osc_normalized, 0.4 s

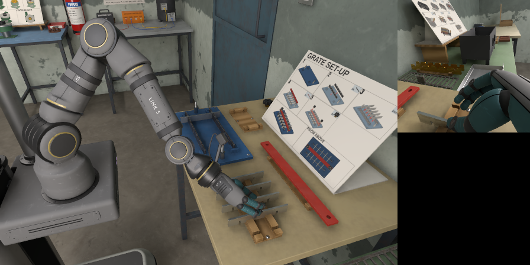R 501 -239 930, 77 -1 -64, 0 -100 1, 20, tips 13 23 105, 20 56 106, 6 55 105. Base. Camera 260 -593 1408, 23 79 -57, 96 -28 -1

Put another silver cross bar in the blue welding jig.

[0.002, -0.012, -0.045, 0.000, 0.000, 0.000, 0.49, 0.000, 0.000, 0.000, 0.000, 0.000, 0.000, 0.000, 0.000, 0.000, 0.000, 0.000, 0.000]
